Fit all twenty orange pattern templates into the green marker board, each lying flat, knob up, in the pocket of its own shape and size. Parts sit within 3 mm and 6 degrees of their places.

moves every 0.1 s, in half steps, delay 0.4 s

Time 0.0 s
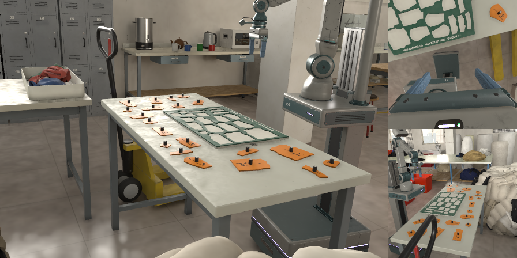C517 R577552727499600500470500595110e661465722

hold
B504500502
B516500508
B532500517
B547501525
B556502530
B561502532
B560502530
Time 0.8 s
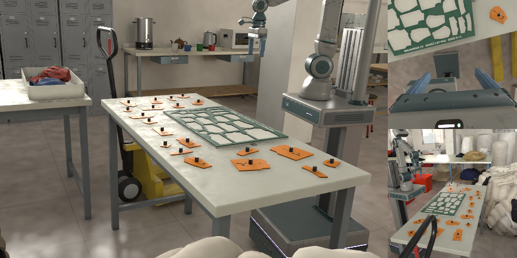C517 R572551724499600499468500595110e656465720

B554501527
B543501522
B529501515
B513500507
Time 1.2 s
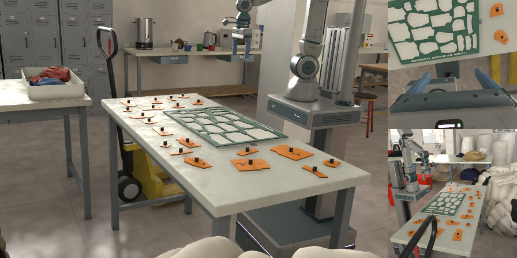C517 R550552707499600500460500592110e634465710

hold
hold
hold
hold
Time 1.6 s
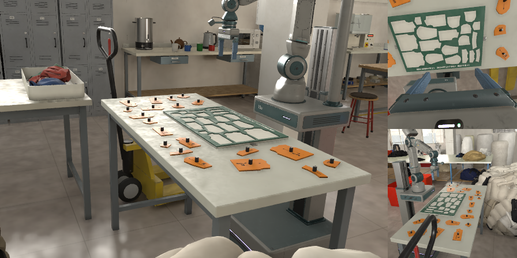C517 R538552697500600500455500589110e623465705

hold
hold
R488506511500502500460
R475512526500504500460
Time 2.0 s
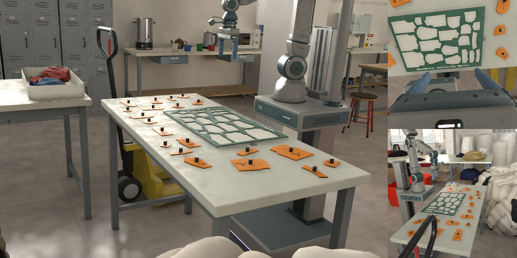C517 R539552698499600500456500590110e623465705

R456526545500508500460
R442540557500510500462
R433556565500510500500
R429564570500512500500
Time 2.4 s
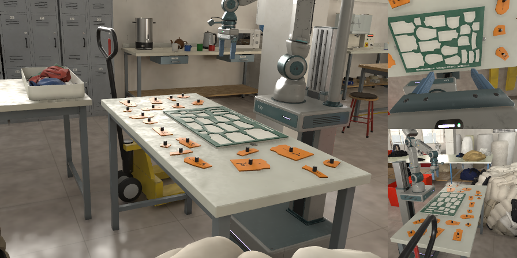C517 R536553700499600500457500590070e620465704

R429570572500512500500
R426574573502512501500
R427580571502512501500
R427584571501512503500
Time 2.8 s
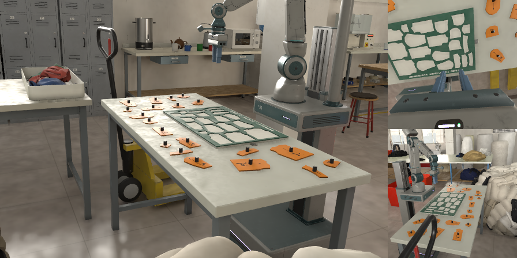C517 R525561711500600499462500593032e608465704

R428586574499512502500
R428590574500512500500
R426592573500512500500
R427594571501512503500
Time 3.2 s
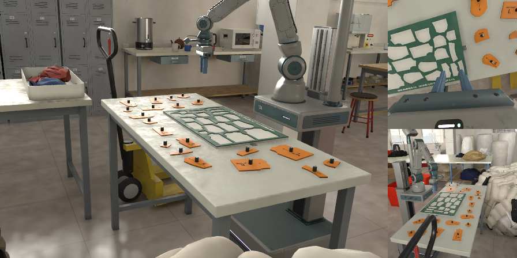C517 R511577725500600500471500596032e586470706

R431592566501512503500
R437586560502510501500
R449570549500508500500
R461550536499506502500
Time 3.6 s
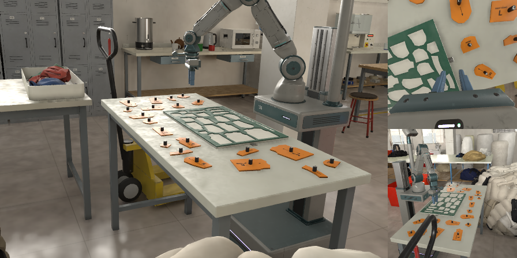C517 R494598742500600500480500598032e558485714

R477528520
R489514509501502503500
hold
hold
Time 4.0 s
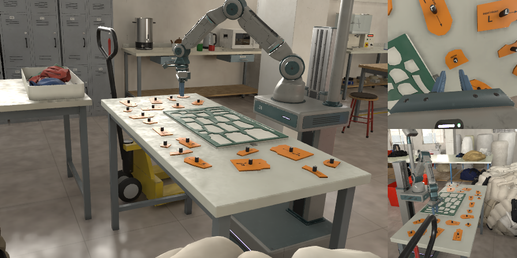C517 R484611752501600500485500599032e547497719

R498500499500500500500
hold
hold
hold
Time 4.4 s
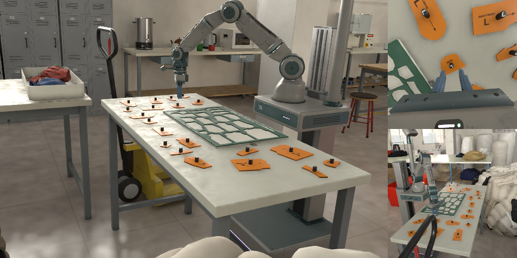C517 R482614754500600500487500599032e544501722

R495510496
R489522494
R489532494
R494530498
R500532500
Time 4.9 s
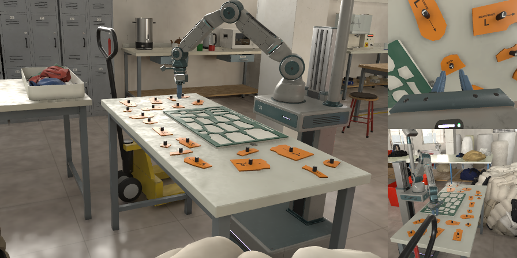C517 R482614754500600500487500599032e543502722

R500530500
R500522500
R500510500
hold
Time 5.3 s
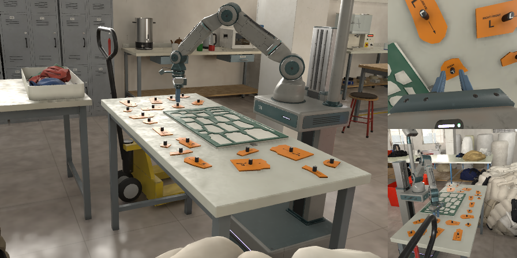C517 R480620753500600500487500599032e541506722

hold
R500500500500500500468
hold
hold
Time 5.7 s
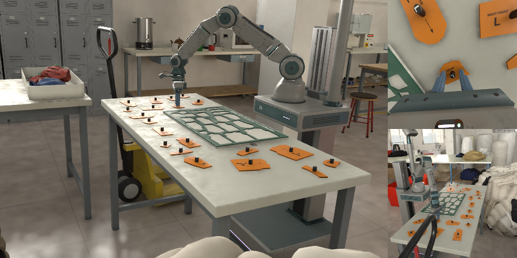C517 R480624753500600500487500599032e539507723

hold
R500498500
R500484500
R503470497
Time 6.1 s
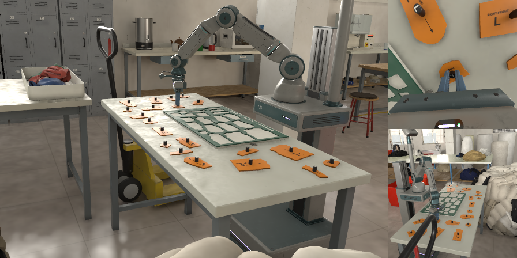C517 R480624753500600500487500599013e539507723

R513456485
R525452468500502500500
R541450444
R556454423501504498500
R566468412501504498500
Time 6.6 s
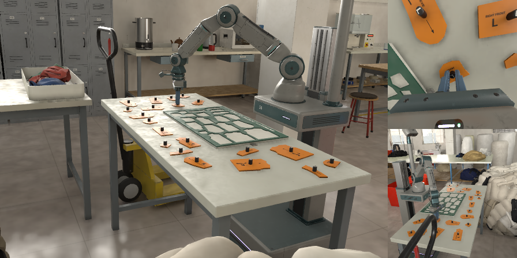C517 R481620753500600500487500599013e542504721

R568486406500504500500
R570498405498504499500
R570502405498506499500
R567504410
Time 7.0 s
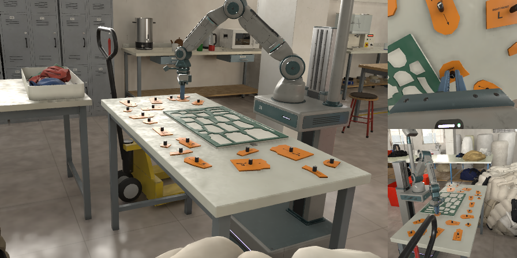C517 R488612743500600500488500599013e548494715

R562508419501504498500
R548514436
R536522453
R521528473
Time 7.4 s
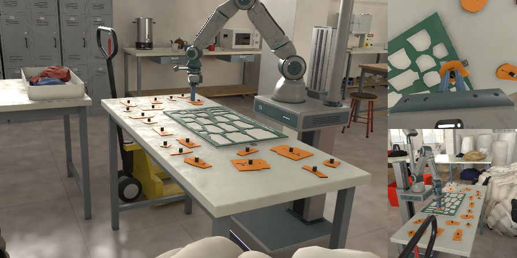C517 R504610721499600500492500600013e560484703

R511532487
R502528494
R501520498
R500510500499502502500
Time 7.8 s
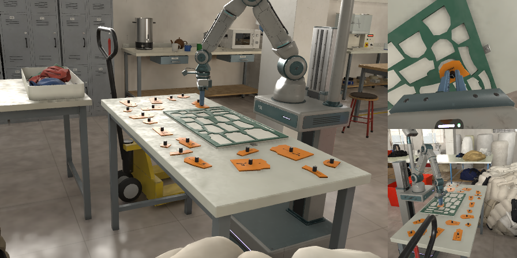C517 R513614709500600500493500600013e561483698

hold
hold
hold
hold
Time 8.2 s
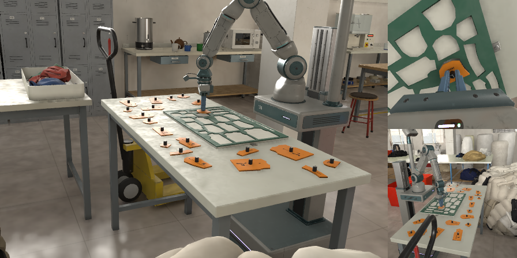C517 R514619708500600500493500600013e559485698

R499504502
R499510502
R500514500
R500514500
R500512500
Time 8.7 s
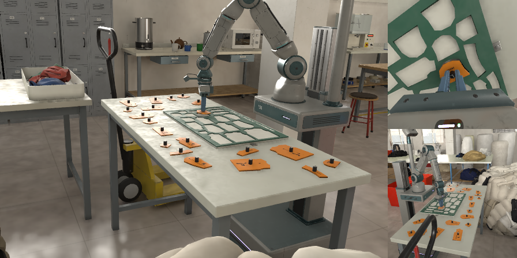C517 R514619708500600500494500600013e558485698

R500508500
hold
hold
R500500500500500500511
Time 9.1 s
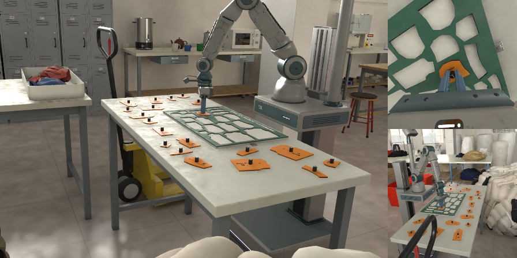C517 R514622708500600500494500600013e556486699

hold
hold
hold
R500492500
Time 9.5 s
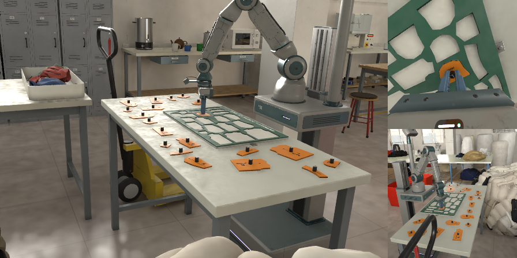C517 R514622708500600500494500600024e556487699

R500478500
R491466495500500500508
R475466486
R448470473
R422476460
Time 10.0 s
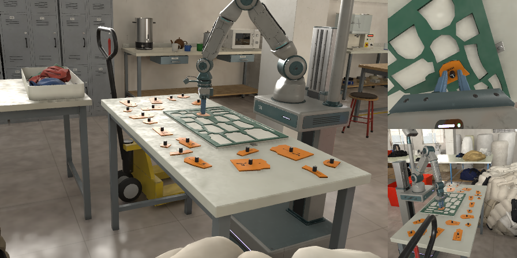C517 R514621708500600500494500600024e557486699

R405482449
R394488443
R391494442
R391498442500502500500
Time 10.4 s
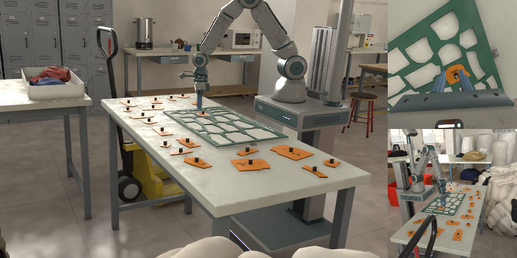C517 R507615705500600500494500600032e559485696

R391502442
R391504442
R394506443
R399508447
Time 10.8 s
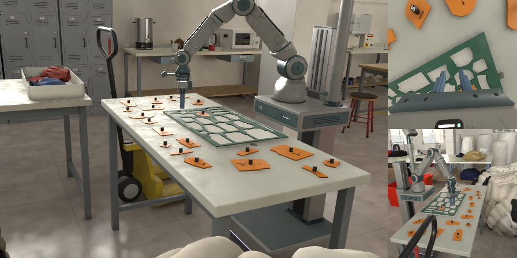C517 R486612693500600500494500600032e551492690

R414514453
R434520464
R455522477
R475516488
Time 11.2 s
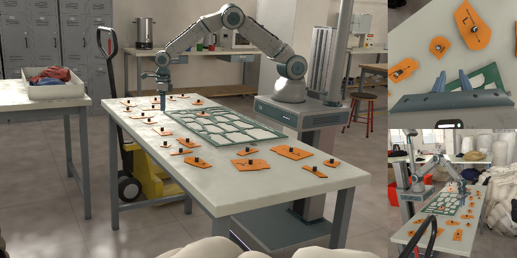C517 R464613681501600500495500600032e540506684

R489508496
R496502499
hold
hold
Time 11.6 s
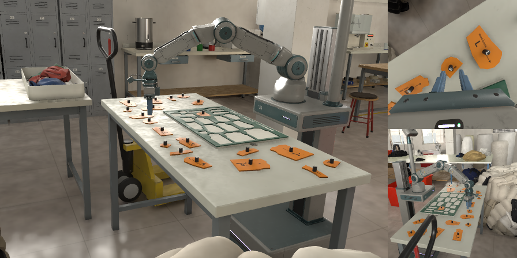C517 R452617675501600500495500600032e532521682

R501512498
R501522496
R501532496
R501530496
R501520498
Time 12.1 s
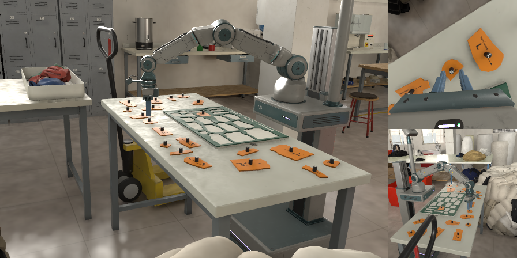C517 R451618674500600500495500600032e531523682

R498510499
hold
hold
hold
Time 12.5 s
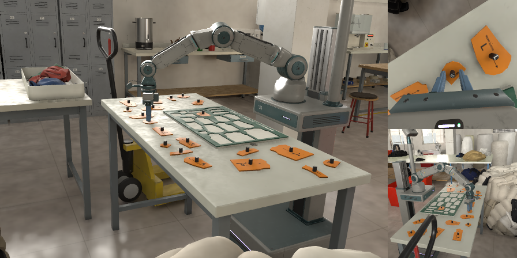C517 R451624674500600500495500600032e530526681

R502500501502500501468
hold
hold
hold
R500490500
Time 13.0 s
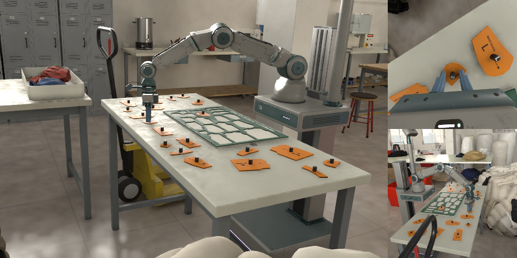C517 R451625674500600500495500600032e530527681

R500476500
R509462505500502500500
R522454516500506500500
R545452529500512500500
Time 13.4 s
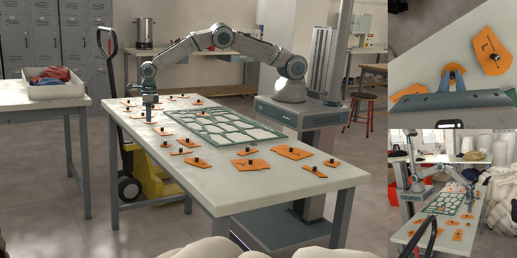C517 R451625674500600500495500600013e530527681

R569452545500518500500
R589464556500522500500
R597478563498524499500e555418513
R601494564499524497500e550430514
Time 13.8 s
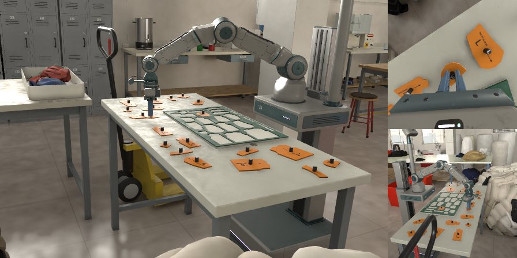C517 R454617675500600500498500600013e532521681

R601500564501524498500e547440517
R598504561501524498500
R592506559501524498500
R578510550501520498500
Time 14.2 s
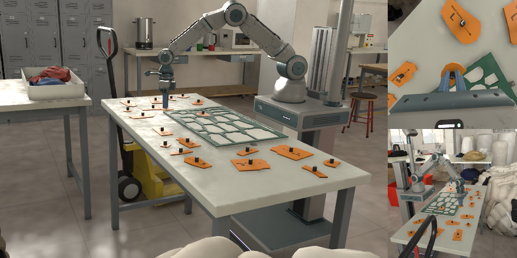C517 R474611688500600500515501599013e545500685

R561516539500514500500
R540524525500510500500
R521532513
R509530505
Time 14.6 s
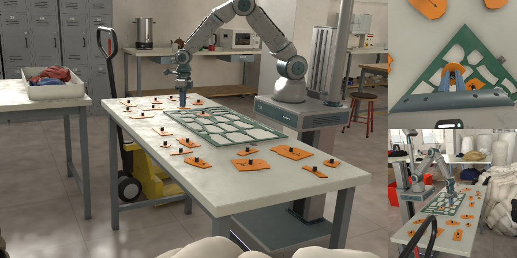C517 R493612700500600500531500595013e553490689

R502524501
R500514500
hold
R500502500
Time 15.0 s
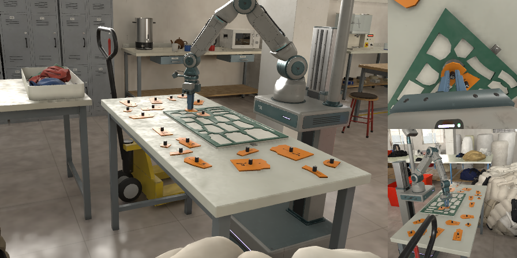C517 R498618704500600500535500594013e552491691

hold
hold
hold
R498504499
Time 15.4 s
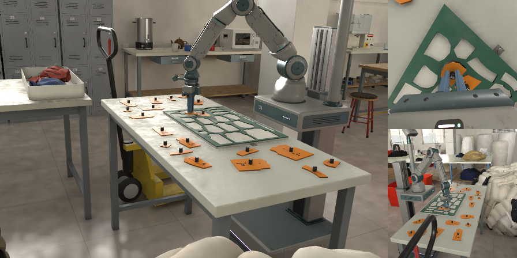C517 R498620704500600500535500594013e551492691

R497508501
R497512501
R500512500
R500510500
R500506500
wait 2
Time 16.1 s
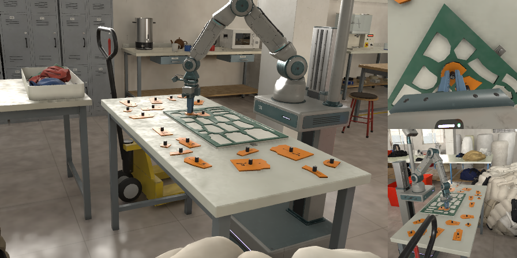C517 R498622704500600500535500594013e550493691

hold
R500500500500500500511
hold
hold
hold
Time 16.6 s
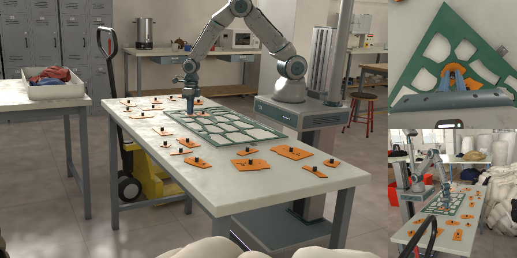C517 R498623704500600500535500594013e549493691

R500492500
R500476500
R491466508500494500508
R477464518500486500500
R452470533500472500500
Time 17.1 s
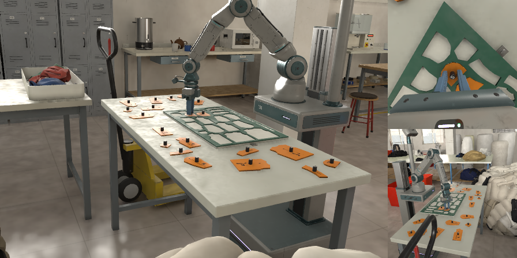C517 R498623704500600500535500594024e549494691

R426474548500458500500
R409482561500446500500
R401490567500440500500
R398496570500438500500
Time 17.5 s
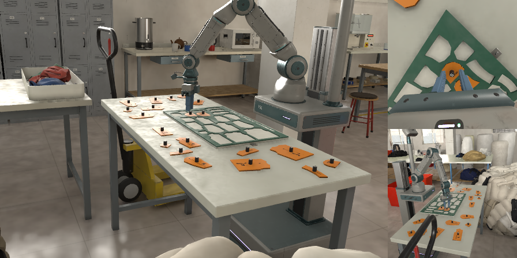C517 R496617705500600500531500595032e552491692

R396502569500438500500
R398506568500440500500
R405508562500444500500
R418512553500452500500
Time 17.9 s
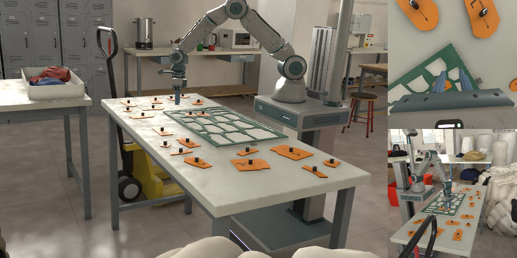C517 R477613718500600500491500600032e542500704

R437518541499464502500
R457522528499476502500
R477516514499486502500
R490510505
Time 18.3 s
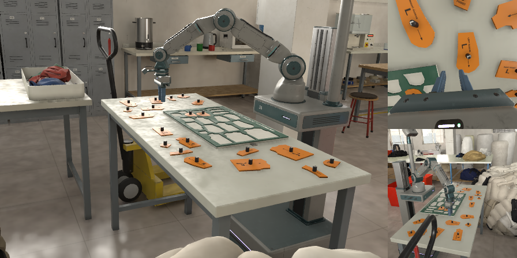C517 R457614732501600500452500588032e532517715

R496502501
hold
hold
hold
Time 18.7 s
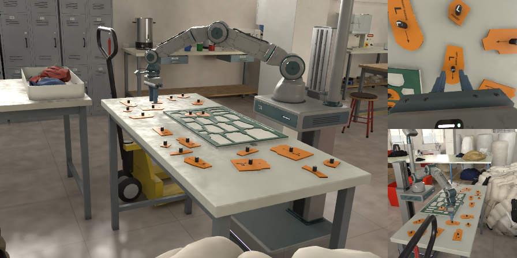C517 R449618737501600500439501580032e529526719

R502510501
R502522501
R502528501
R500526500
R500518500
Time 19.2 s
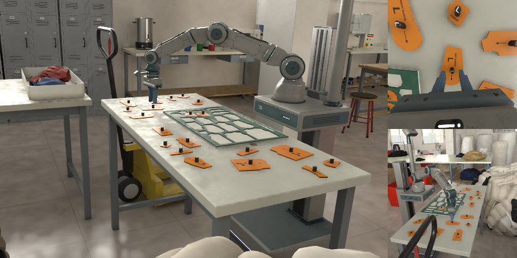C517 R449618737500600500439500579032e529526719

R500510500500500500468
hold
hold
hold
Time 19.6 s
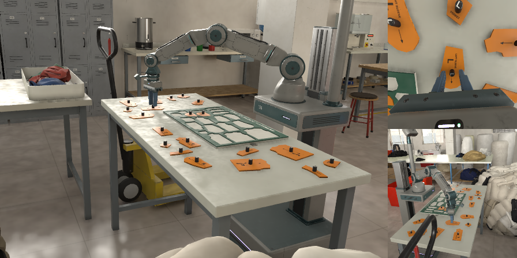C517 R449623737500600500439500579032e528528719

R500498500
R500484500
R501468496
R514456483500508500500
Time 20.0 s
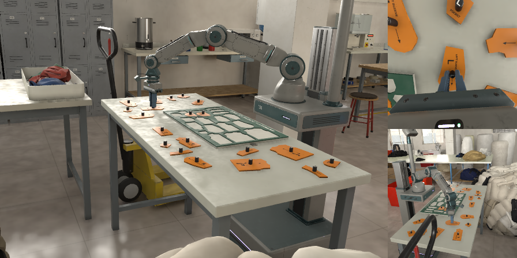C517 R449624737500600500439500579013e528529719

R530452466500518500500
R552452443500532500500
R569456423502542501500
R580468408500548500500
